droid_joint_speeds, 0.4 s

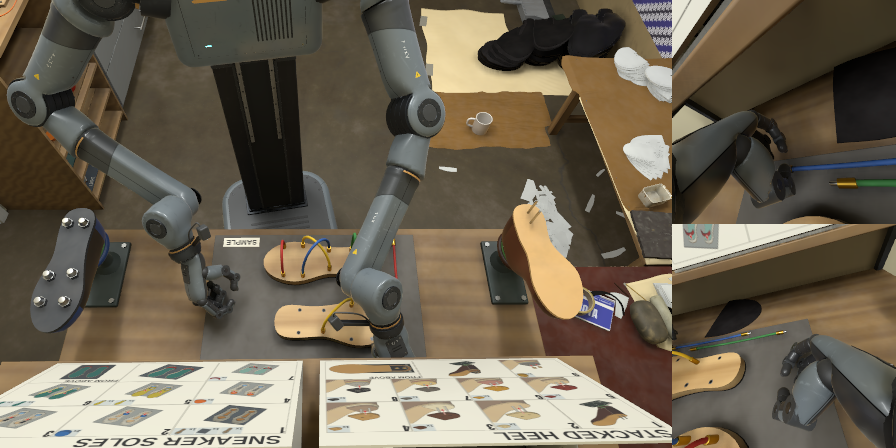R joints 4 49 -51 109 5 -37 118, 486 -117 47, 12 71 -70, 83 -45 -32, 6, tips 17 30 108, 25 63 108, 6 44 75, -13 40 67. L joints 42 25 -59 56 15 -50 74, 700 170 25, 1 0 -100, -96 -28 -1, 7, tips 17 -30 108, 25 -62 109, 6 -44 75, -13 -40 67. Torso joints 729. Base. Camera 866 6 998, -47 12 -87, 19 98 3

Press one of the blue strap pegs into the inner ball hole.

[0.00, 0.00, 0.00, 0.00, 0.00, 0.00, 0.00, 0.93, 0.000, 0.000, 0.000, 0.000, 0.000, 0.000, 0.000, 0.000, 0.000, 0.000, 0.000, 0.000, -0.01, 0.00, 0.00, 0.02, -0.03, -0.02, 0.02, 0.93, 0.000, 0.000, 0.000, 0.000, 0.000, 0.000, 0.000, 0.000, 0.000, 0.000, 0.000, 0.000, 0.000, 0.000, 0.000, 0.000]
